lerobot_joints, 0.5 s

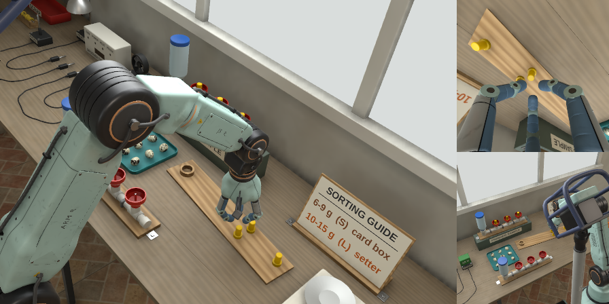R joints -2 15 103 0 44 -104, 482 17 88, 11 1 -99, -27 96 -2, 23, tips 0 -20 146, 17 10 146, -16 9 145. Torso joints 161. Base. Camera -85 -510 927, 53 56 -64, 79 -60 12
{"j1.pos": -1.8, "j2.pos": 14.8, "j3.pos": 103.1, "j4.pos": 0.1, "j5.pos": 44.4, "j6.pos": -104.1, "grip.pos": 16, "thumb_x.pos": 0.0, "thumb_y.pos": -20.5, "thumb_z.pos": 145.6, "index_x.pos": 17.0, "index_y.pos": 9.6, "index_z.pos": 145.5, "middle_x.pos": -15.9, "middle_y.pos": 9.3, "middle_z.pos": 145.2, "t1.pos": 161.0, "forward.pos": 0.0, "left.pos": 0.0, "turn_left.pos": 0.0}

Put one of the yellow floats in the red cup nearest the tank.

{"j1.pos": -1.2, "j2.pos": 19.5, "j3.pos": 96.1, "j4.pos": -0.4, "j5.pos": 52.9, "j6.pos": -104.5, "grip.pos": 21, "thumb_x.pos": 0.0, "thumb_y.pos": -22.9, "thumb_z.pos": 146.5, "index_x.pos": 20.1, "index_y.pos": 11.3, "index_z.pos": 146.9, "middle_x.pos": -19.6, "middle_y.pos": 11.4, "middle_z.pos": 146.7, "t1.pos": 161.1, "forward.pos": -0.2, "left.pos": 0.0, "turn_left.pos": 0.0}
